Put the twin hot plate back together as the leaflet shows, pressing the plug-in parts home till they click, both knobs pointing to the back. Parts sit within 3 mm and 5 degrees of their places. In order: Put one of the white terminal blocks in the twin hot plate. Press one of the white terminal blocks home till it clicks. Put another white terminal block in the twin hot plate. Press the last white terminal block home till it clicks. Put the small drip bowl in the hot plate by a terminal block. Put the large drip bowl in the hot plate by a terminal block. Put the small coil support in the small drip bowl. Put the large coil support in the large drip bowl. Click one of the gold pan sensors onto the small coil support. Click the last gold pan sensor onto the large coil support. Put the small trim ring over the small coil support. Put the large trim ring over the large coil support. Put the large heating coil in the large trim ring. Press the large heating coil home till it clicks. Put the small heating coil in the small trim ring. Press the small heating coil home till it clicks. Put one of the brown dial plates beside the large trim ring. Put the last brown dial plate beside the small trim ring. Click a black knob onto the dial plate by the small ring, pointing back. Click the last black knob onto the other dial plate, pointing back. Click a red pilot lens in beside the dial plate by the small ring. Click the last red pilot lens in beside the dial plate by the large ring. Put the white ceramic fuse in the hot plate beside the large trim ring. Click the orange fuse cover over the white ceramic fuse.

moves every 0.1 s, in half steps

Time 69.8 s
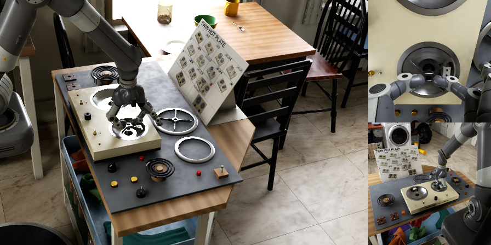C537 R472779610503600501593497538014t500478658i530607669m500516661r470607670e406640580

R500516500
R500512500
hold
R500502500
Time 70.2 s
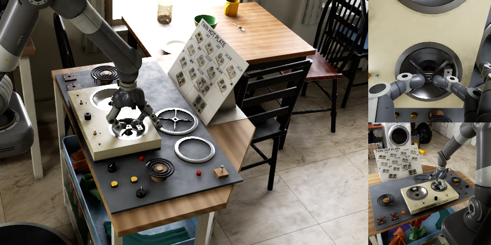C537 R472781610503600501593497538014t500478658i530607669m500516661r470607670e407641580

hold
hold
Rt500502499m500498499
Rt500501500m500499500
Rt500499500m500501500
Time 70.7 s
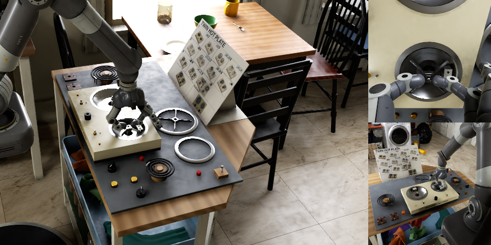C537 R472781610503600501593497538015t500478658i530607669m500516661r470607670e407641580

Rt500498500m500502500
Rt500496500m500504500
Rt500495500i500506497m500507500r500506496
Rt500497500i500511493r500511493
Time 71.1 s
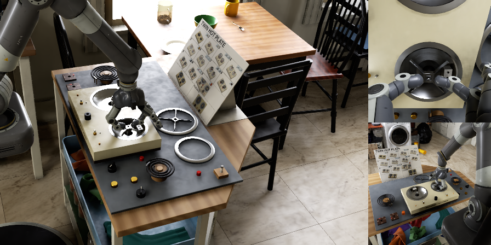C537 R472782610503600501593497538024t500474658i530612667m500521661r470610668e407641581

Rt500499500i500512491r500512492
Ri500509492r500510492
Ri500507494r500507494
R500496500t500499500m500502500
